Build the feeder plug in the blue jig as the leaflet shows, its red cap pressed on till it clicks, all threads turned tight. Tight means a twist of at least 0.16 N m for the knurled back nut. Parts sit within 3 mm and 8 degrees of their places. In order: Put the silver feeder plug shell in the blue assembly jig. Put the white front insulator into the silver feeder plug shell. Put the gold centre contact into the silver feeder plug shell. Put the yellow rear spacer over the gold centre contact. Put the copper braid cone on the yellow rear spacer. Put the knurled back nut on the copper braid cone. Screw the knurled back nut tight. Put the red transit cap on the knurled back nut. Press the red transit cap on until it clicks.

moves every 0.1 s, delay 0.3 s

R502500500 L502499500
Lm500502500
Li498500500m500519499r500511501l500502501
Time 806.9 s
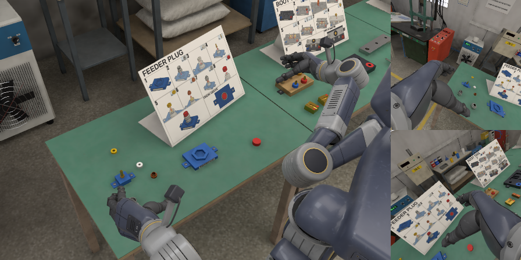C545 R565682497417552522528504596096t515488623i521606624m504606625r487607622l472604602e563676395 L470680375513559580598506479096t515512623i521394624m504394625r487393622l472396602e517723310

Li496500500m500544485r500542494l502524507
Li495500500m502556462r502564467l506554496
Lm502543456r503553448l507562468
Li498500500m502519467r502525453l504540454
Lr501504475
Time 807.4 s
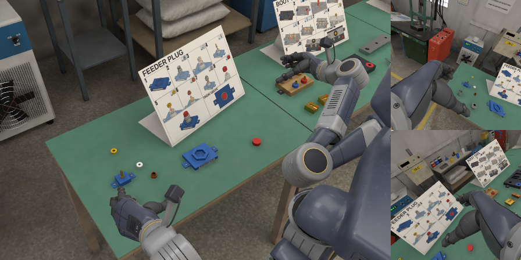C545 R565682497417552522528504596096t515488623i521606624m504606625r487607622l472604602e563676395 L470680375513558580598506479087t515512623i518395624m504426618r487420621l473409608e517723310

Lm500501493l500500485
Lm500500496r500500498l501500497
Rm500498500 Lr500500498l501500496
Ri498500500m500481499r500489501l500498501 Ll500499497
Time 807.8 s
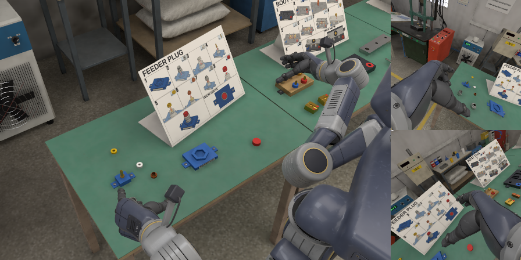C545 R565682497417552522528504596096t515488623i521606624m504606625r487607622l472604602e563676395 L470680375513559580598506479072t515512623i516395624m506456578r490460569l478461564e517723310

Ri496500500m500456485r500458494l502476507 Ll501500498
Ri495500500m502444462r502436467l506446496 Ll500500499
Rm502457456r503447447l507438468
Ri498500500m502481467r502475452l504460454
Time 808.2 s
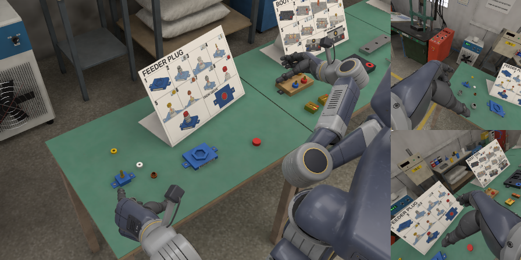C545 R565682497417552522528504596096t515488623i520606624m504595625r487601622l472603603e563676395 L470680375513559580598506479072t515512623i516395624m506456575r490460566l478461560e517723310

Rm501495486
Rm500498493l501500483
Rt500501500i499499500m500500495r500500498l501500495 Lt500499500i500501500
R496505501500498499500t500509501i499491501l501500497 L502502506499499500500t500491501i499509501
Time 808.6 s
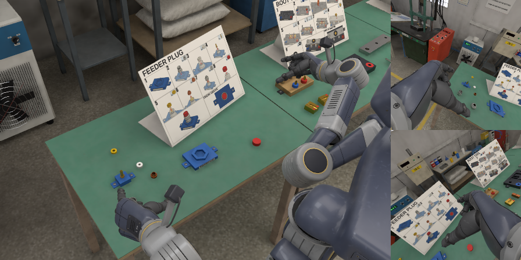C545 R565682497417552522528504596071t515488623i516604624m506544580r490540570l478538570e563676395 L470680375513558580598506479072t515512623i516395624m506456575r490460566l478461560e517723310

R488513503501495497500t500512501i500489501 L504508516498498500500t500489501i499511501
R479522506501491494500t500514500i500485497 L505514528497497499500t500485501i500516501
R472529508501488492500t500512494i500487490l500500499 L506519537495495499500t500487500i500514500
R467534509501487492500t500513487i501485483 L507522542494494499500t500487500i500513500
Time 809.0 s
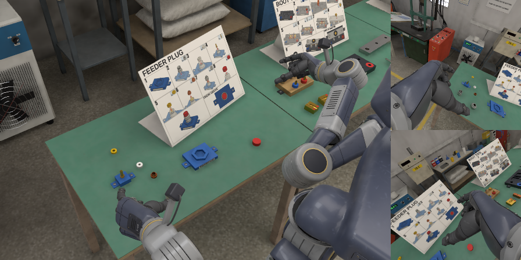C545 R563683497418553521526503596064t515493624i515599625m506544574r490540567l479539561e563677396 L470681377513559580598506480064t515507624i515400625m506456575r490460566l478461560e517723311

R466536509502486491500t500512484i501489486 L508522544495494499500t500487500i500512500
R465536508502486491500t501510487i502490492e498520512 L509522543495495499500t500494500i500505500m500500499e490502516
R465535508501486491500t500507495i499501500e499517513 L508521542495495499500t501481498i502518498m500500497r500499498l501500498e487499517
R464535508502486491500t501508497i501495498m500500499r500501498l501500499e499518515 L507518535495495499500t500497500i500503500m500501500r500499500l501500500e488498517
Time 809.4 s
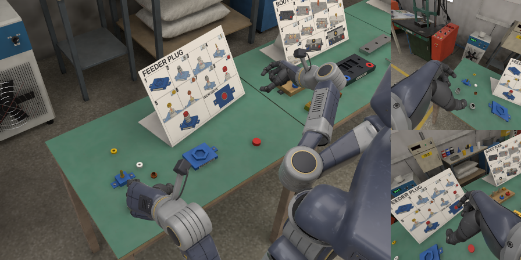C545 R549697500422562507508499600037t515510616i516580612m506544574r490540567l478539560e562685400 L472690393508565576599503487039t515491624i515417625m506456575r490460566l478461560e515726316

R464536508502486491500t500505499i500496499m500499500r500500499l501500500e499518516 L506513526497496500500t500498500e491498514
R464536508502486491500t500506498i501491497m500500499r500500499l500500499e499517518 L504507515498498500500t499504501i499495501r500500501l500500501e494499509
R464535508502486490500t501513496i502485495m500500497r500500497l500500498e499515520
R465534507502486491500t500499500i500498500m500500501r500500501l500500501e499513521
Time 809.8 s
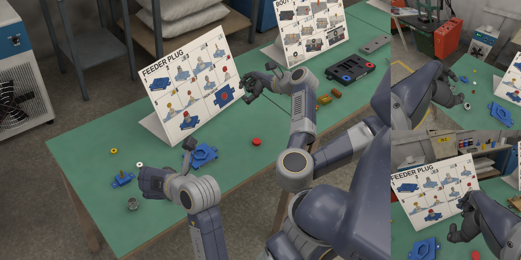C545 R533714503432573492486497599024t516520607i516574608m506544574r490540566l479539559e561694406 L475699410504570571600500494021t516479624i516429625m506457573r490459565l479461559e510726324

R466533507502487492500t501506498i501494498m500500499r500501499l500500499e499510522 Lm500499500
R471527506502489493500t500494502i498508503m500500502r500500502l500500502e500508520
R479520505502492494500i499506502m500500501
R488512503501495497500m500500502
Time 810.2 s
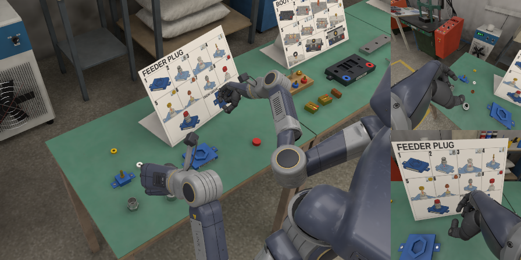C545 R518730506446582481465499593011t517527605i518564605m506543573r490540565l479539559e561700414 L475700412503571571600500495026t515482625i515425625m506457574r490460566l479461560e508725326

hold
Rt500499500
hold
hold
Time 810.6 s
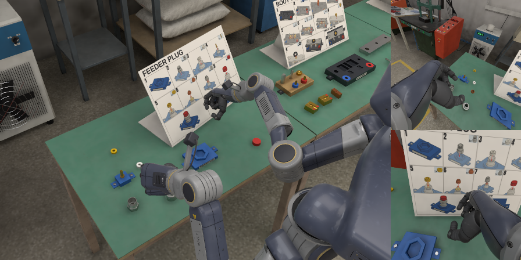C545 R509739507454586476454500589018t517524606i517570607m506543574r490540566l478539560e561703421 L475700412504571571600500495026t515482625i515425625m506456574r490460566l479461560e509725326

hold
hold
R502498500 L502499501
hold
L502499500
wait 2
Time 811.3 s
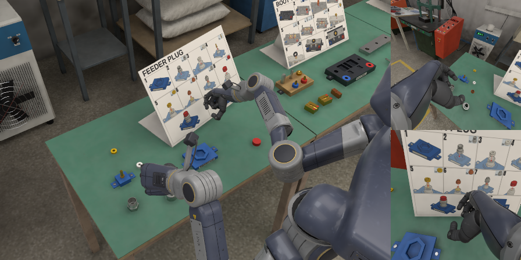C545 R510738507454586477455500589019t517523606i517571607m506544574r490540566l478539560e561703421 L475700413504571571600500495026t515482625i515425625m506456574r490460566l479461560e509725326

hold
R501499501e506516505 L502499500
Re513532509
Re516535511
Re517531512
Re518529514
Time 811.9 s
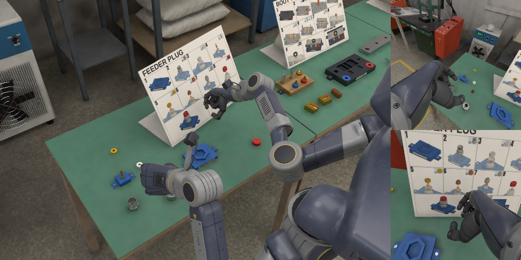C545 R509738507454586477455500589019t517523606i517571607m506544574r490540566l478539560e562706422 L475700412504571571600500495026t515482625i515425625m506456574r490460566l479461560e508725326

Re519527516
Re519524517
Re519521518
Re519519519
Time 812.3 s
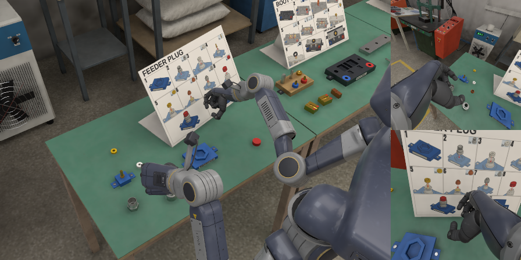C545 R510738507454586477455500589019t517523606i517571607m506544574r490540566l478539560e569720427 L475700413504571571600500495026t515482625i515425625m506456574r490460566l479461560e508725326

Re519517519
Re519514519
Re519512520
Re518510520
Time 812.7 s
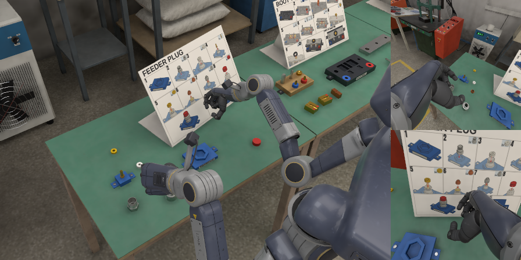C545 R510738507454586477455500589019t517523606i517571607m506544574r490540566l478539560e578730435 L475700413504571571600500495026t515482625i515425625m506456574r490460566l479461560e508725326

Re517509520
Re514506516
R501500499
R501499499
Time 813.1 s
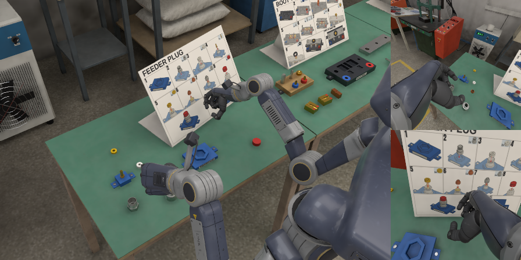C545 R510738507454586477455500589019t517523606i517571607m506544574r490540566l478539560e586735443 L475700413504571571600500495026t515482625i515425625m506456574r490460566l479461560e508725326

hold
hold
hold
B501504498
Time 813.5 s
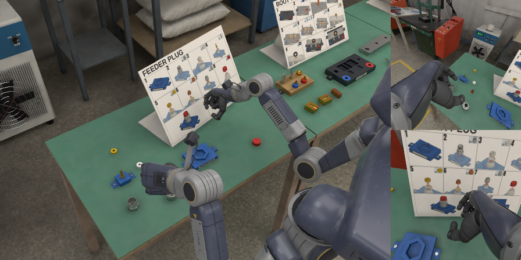C545 R510738507454586477455500589019t517523606i517571607m506544574r490540566l478539560e590737447 L475700413504571571600500495026t515482625i515425625m506456574r490460566l479461560e508725326

B502515491
B505529483
B507541475
B509550470
B510555468
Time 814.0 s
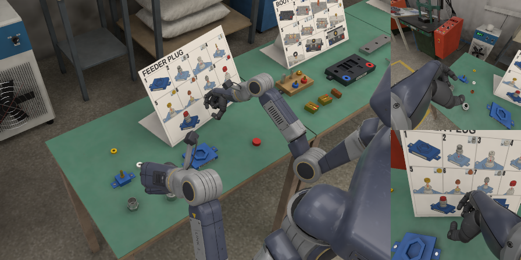C545 R510738507453585477456500590019t517523606i517571607m506544574r490540566l478539560e588737445 L475700413504571570600501494026t515482625i515425625m506456574r490460566l479461560e506725325

B510555467
B509550469
B507543474
B505532481
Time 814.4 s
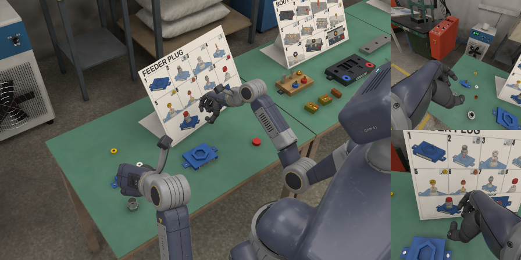C545 R503738502452586481463500593019t517523606i517571607m506544574r490540566l478539560e577737434 L460700411510571570599500485026t515482625i515425625m506456574r490460566l479461560e484725322

B503519488
hold
hold
hold
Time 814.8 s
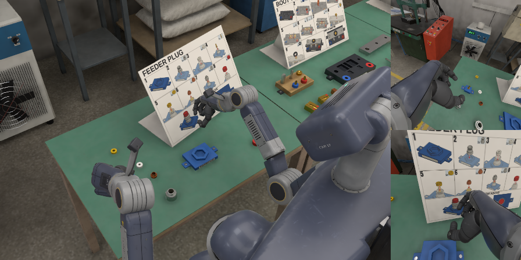C545 R498738499451586485471500596019t517523606i517571607m506544574r490540566l478539560e566737425 L447700412516571569597500477026t515482625i515425625m506456574r490460566l479461560e465725321

hold
hold
hold
hold
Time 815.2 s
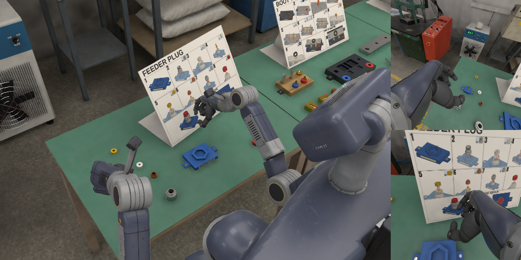C545 R499738499450585485472500596019t517523606i517571607m506544574r490540566l478539560e566737425 L448700413516571569597500476026t515482625i515425625m506456574r490460566l479461560e463725321

hold
L502511500
L501525499
L500537498
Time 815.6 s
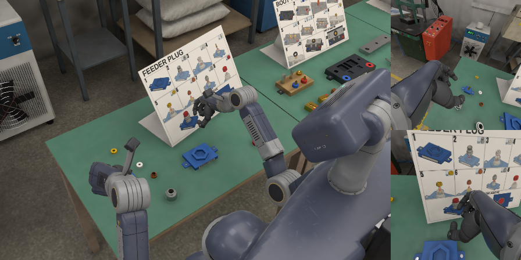C545 R498738499450586486472500596019t517523606i517571607m506544574r490540566l478539560e566737424 L446700412517571569597500476026t515482625i515425625m506456574r490460566l479461560e463725321

L500546498e547534493
L501550498500499500500e555533496
L501551498e561530503
L501550499e564525511
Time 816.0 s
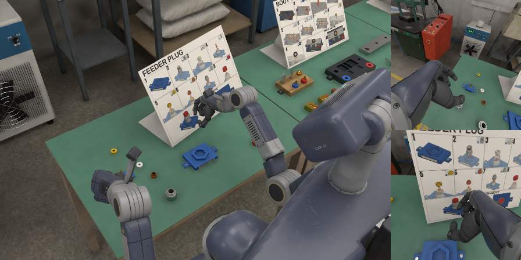C545 R498738499450586486472500596019t517523606i517571607m506544574r490540566l478539560e566737424 L446710412517571569597500476026t515482625i515425625m506456574r490460566l479461560e473734319

L500547499e563520520
L501537499e554514527
L501526499e541508528
L501514499e522503517
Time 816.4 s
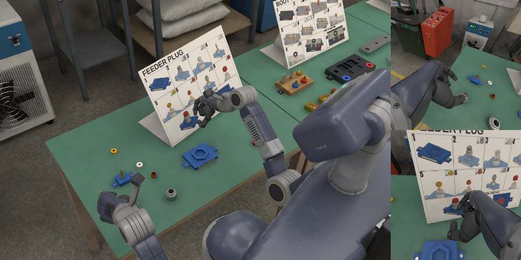C545 R498738499450586486472500596019t517523606i517571607m506544574r490540566l478539560e565737424 L446733411516571569597500477026t515482625i515425625m506456574r490460566l479461560e500747320

Le506500505
hold
hold
hold
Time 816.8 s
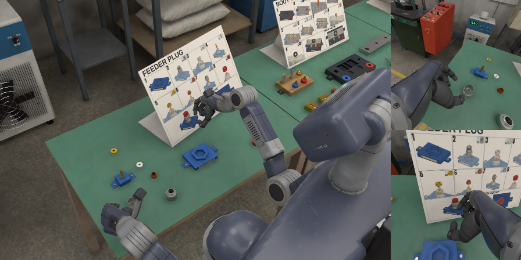C545 R498738499450586486472500596019t517523606i517571607m506544574r490540566l478539560e566737425 L446745411516571569597500477026t515482625i515425625m506456574r490460566l479461560e518751331

hold
L503504507
L504510514
L505515519
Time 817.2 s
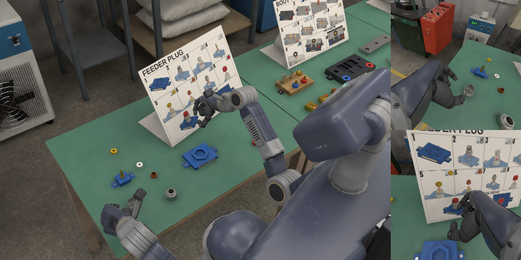C545 R498738499450586486472500596019t517523606i517571607m506544574r490540566l478539560e566737424 L446745411516571569597500477026t515482625i515425625m506456574r490460566l479461560e518751331

L505516522
L505514519
L504510513t500495500i499504500
L503506507t500487500i500512500
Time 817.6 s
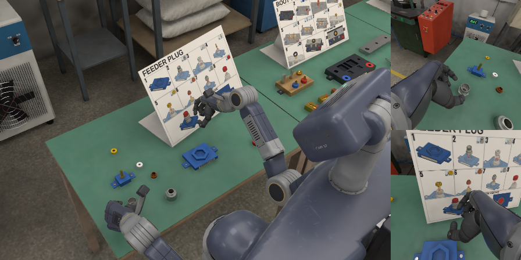C545 R498738499450586486472500596019t517523606i517571607m506544574r490540566l478539560e566737424 L447750418517571569597500477026t515482625i515425625m506456574r490460566l479461560e518751332

L502503502i500512500
Lt501495499i501505499m500500499
Lt501491497i501509497m500500497r500500497l500500498
Lt501485495i502516495l501500497
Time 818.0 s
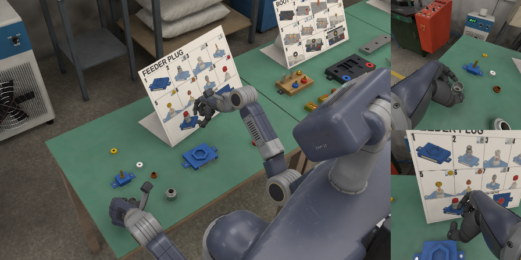C545 R498738499450586486472500596019t517523606i517571607m506544574r490540566l478539560e566737424 L448754423516571569597500477016t515474625i515431626m506456574r490460566l479461560e517751331

Lt501484495m500500497r500500497
Lt501484495i502516495m500500497r500500497l501499497
Lm500500497r500500497
L500500498m500500497l500500498
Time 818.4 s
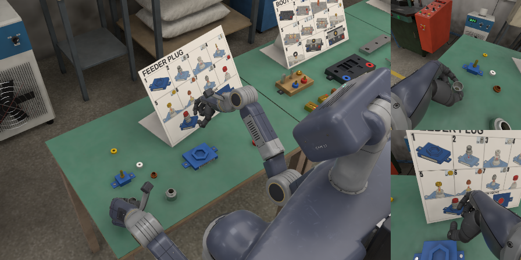C545 R498738499450586486472500596019t517523606i517571607m506544574r490540566l478539560e566737424 L449755423516571569597500477012t515472624i515434625m506456572r490460564l479461557e517751331

Lm500500497r500500497l500500498
hold
L501499498m500500497r500499497l500499498
hold
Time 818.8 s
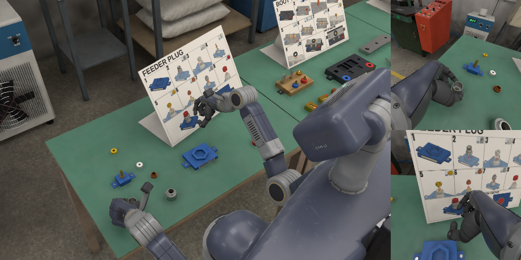C545 R498738499450586486472500596019t517523606i517571607m506544574r490540566l478539560e566737424 L448755423516571569597500477012t515472624i515434625m506456568r490460561l479460555e517751331

Lm500500497r500499498l500499498
L501497499
L501491499
L504486503m500499499r499499499l500499499
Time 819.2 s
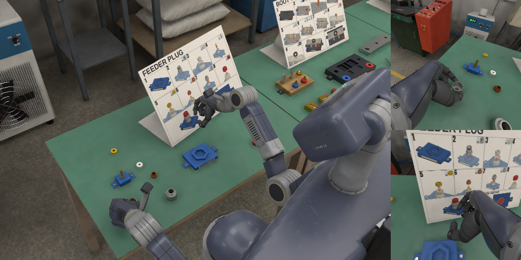C545 R498738499450586486472500596019t517523606i517571607m506544574r490540566l478539560e566737424 L448755423516571569597500477012t515472624i515434625m506456565r490459558l479459553e518751332

L511482508
L521483517500502500500
L531488526500504500500
L537492532500504500500
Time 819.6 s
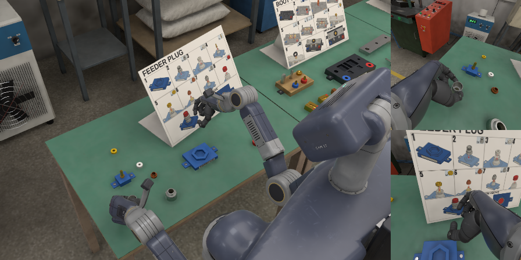C545 R498738499450586486472500596019t517523606i517571607m506544574r490540566l478539560e566737424 L449751424516571569597500477012t515472624i515434625m506455563r490458556l478458551e514751329

L540493533501504500500
L540494533501504500500e471495513
L539496533500504500500e467492518
L538497534500504500500e470491525
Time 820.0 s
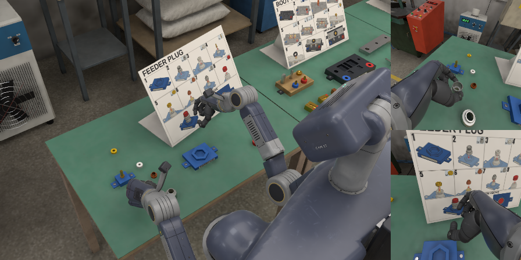C545 R498738499450586486472500596019t517523606i517571607m506544574r490540566l478539560e566737424 L463746436520571568596500472012t515472624i515434625m506455563r490458556l478458551e504750329

L539498534501504500500e475490530
L539498533501504500500e480490533
L538498531500504500500e485489535
L533498526500503500500e490489532
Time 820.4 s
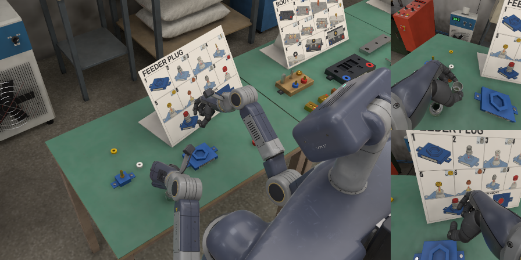C545 R498738499450586486472500596019t517523606i517571607m506544574r490540566l478539560e566737424 L480745451524571566594500467012t515472624i515434625m506455563r490458556l478458551e491747337

L524499519501502500500e494491524
L514499512501502500500
L506499504
hold
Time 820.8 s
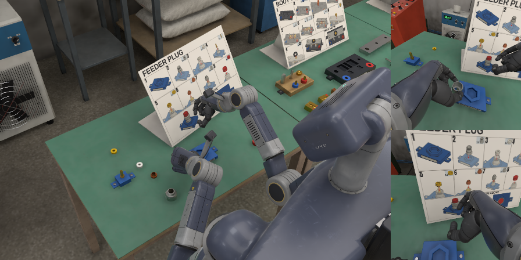C545 R498738499450586486472500596019t517523606i517571607m506544574r490540566l478539560e566737424 L495744465527571565593500462012t515472624i515434625m506455563r490458556l478458551e484742352

hold
L501499499
L502499501
L505500510500501501500
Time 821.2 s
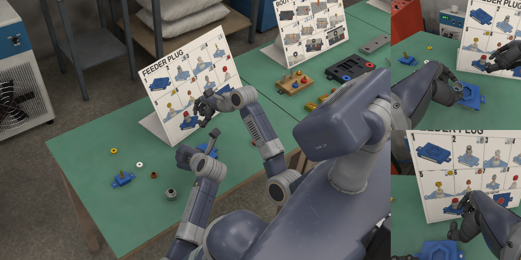C545 R498738499450586486472500596019t517523606i517571607m506544574r490540566l478539560e566737424 L498744467528571565592500461012t515472624i515434625m506455563r490458556l478458551e484741355

L508501519500502501500
L509503520500502500500
L507506516500502500500
L504508509
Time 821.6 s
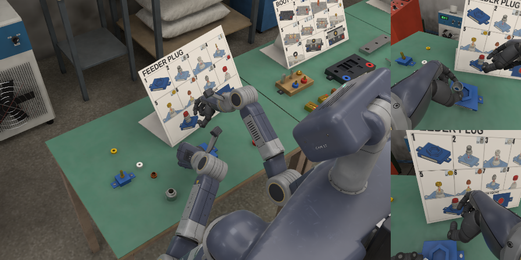C545 R498738499450586486472500596019t517523606i517571607m506544574r490540566l478539560e566737424 L499745470528571565592501460012t515472624i515434625m506455563r490458556l478458551e483740357

L502509502
L501509498
L500509498
L501507499
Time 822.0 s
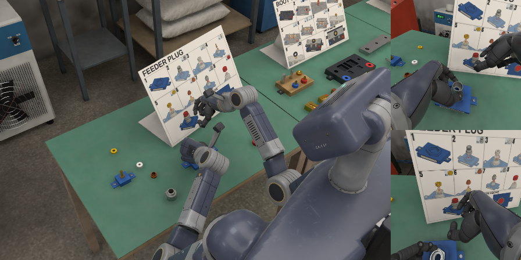C545 R498738499450586486472500596019t517523606i517571607m506544574r490540566l478539560e566737424 L501748476529571564591501458012t515472624i515434625m506455563r490458556l478458551e483738363

hold
hold
Lt501488497i502512497r500499500
L500499499t500496499i500504499
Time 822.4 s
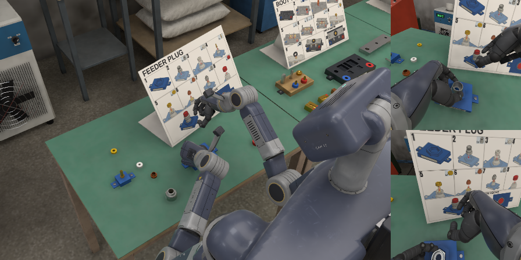C545 R498738499450586486472500596019t517523606i517571607m506544574r490540566l478539560e566737424 L502751476529571564591501458012t515472624i515434625m506455563r490458556l478458551e484739361

L500498499t500501500i500499500r500501500
R499499498 L500496498t500502500i500498500r500501500
R491499492 L497488494t500503500i500497500e494498498
R482500485 L490481488t500504500i500497500e492498494
R472502478 L476482482500498500500t500506500i500495500m500501505r500500503l500502504e492501486
R464505473 L464487477500497500500t500496500i500504500m500501512r500501510l501503509e494503478
R461508471 L457491476500496500500t500496500i500504500m500501511e495504474
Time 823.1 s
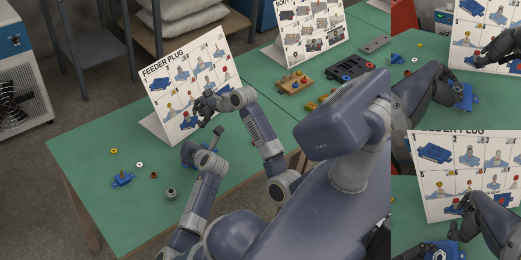C545 R497738498450586485472500596019t517523606i517571607m506544574r490540566l478539560e565737424 L501749475529571564591501458016t515474624i515431625m506455563r490458556l478458551e483739361

R461511471 L455494476500496500500e496504475
R461514471500499500500 L455496476500496500500t501500500r500500502e497504476
R462516472 L455497476500496500500t501495499i501506499m500500499r500500499l500500499e498502477
R465518473 L455498476500496500500t500501500i500501500m499500500r500501500l501500500e499501479
